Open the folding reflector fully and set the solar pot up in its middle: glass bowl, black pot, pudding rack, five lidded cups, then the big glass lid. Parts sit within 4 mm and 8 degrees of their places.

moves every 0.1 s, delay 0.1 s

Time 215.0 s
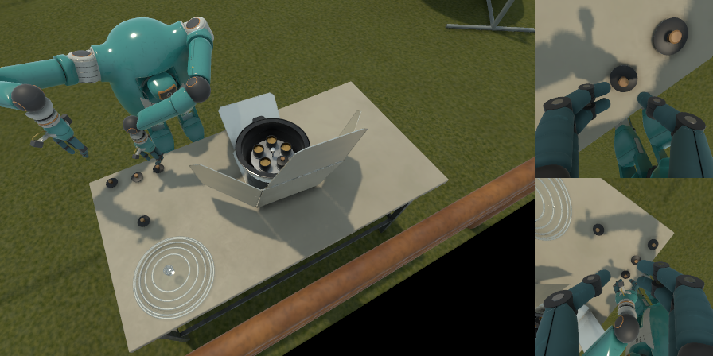C559 R341697396500600500411500546033t500474646i512525647m488524647e276657430 L367775443500600500405500531034t500526645i512475646m488475646e434691463

L499510500t500497500i500503500m500503500
L499520500t500496500i500505500m500505500
L499526500t500496500
L500526499t500496500i500505500m500505500
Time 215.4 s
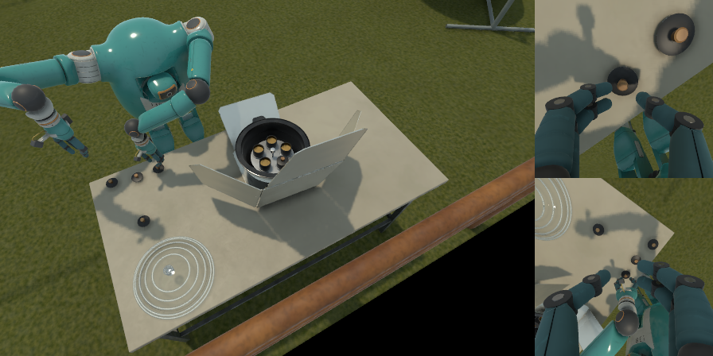C559 R341697396500600500411500546033t500474646i512525647m488524647e276657430 L367782443500600500405500531027t500523645i512479646m488479646e433696464

L500522501t500496500i500505500m500505500
L500515500t500496500i500505500
L500508500t500496500i500505500m500505500
L500502500t500496500i500505500m500505500
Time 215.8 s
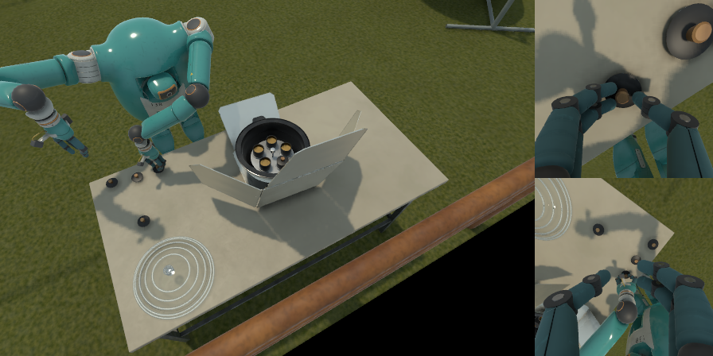C559 R341697396500600500411500546033t500474646i512525647m488524647e276657430 L367789443500600500405500531017t500518645i512484646m488484646e432700464

Lt500496500i500505500m500505500
Lt500496500i500505500m500505500
Lt500496500i500505500m500505500
Lt500501500i500501500m500502500
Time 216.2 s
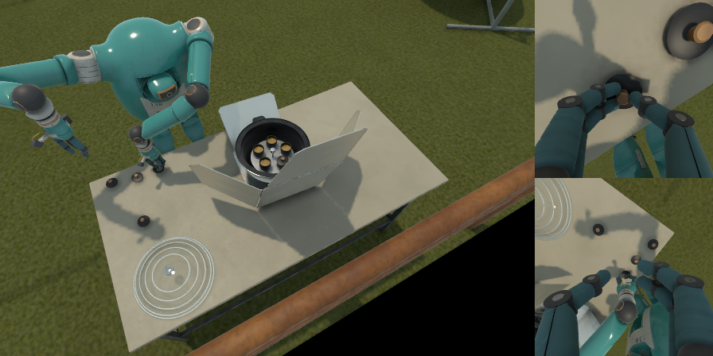C559 R341697396500600500411500546033t500474646i512525647m488524647e276657430 L367789443500600500405500531010t500515645i512488647m488488647e432700464

L500499500t500496498i500503498m500503498
L500493500t500491496i500507497m500506497
L504485500t500486494i500509496m500508496
L517475501500497500500
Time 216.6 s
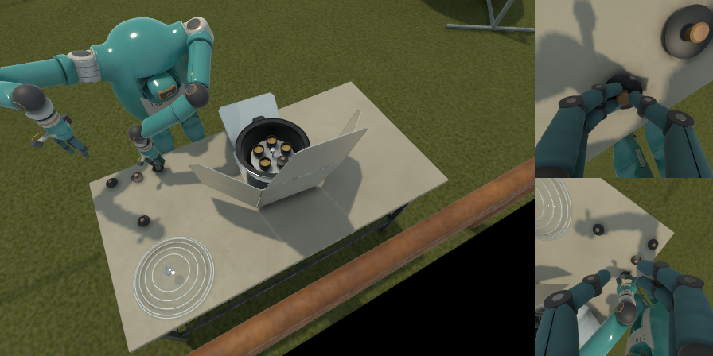C559 R340697396500600500411500546033t500474646i512525647m488524647e276657430 L367787444500600500405500531007t500514645i512490646m488490646e432699464

L532469502500494500500m500509496
L544466503500492500500t500489496
L553466504500491500500i500509497m500508497
L556466504501491500500i500509496
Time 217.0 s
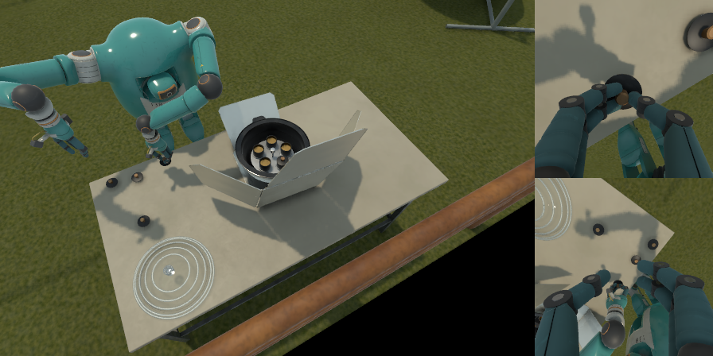C559 R341697396500600500411500546033t500474646i512525647m488524647e276657430 L382773444500600499402500522006t500513645i512490646m488490646e446690465

L555467504501491500500
L555467504501491499500
L556467504500490499500
L556468504500490500500e541475535
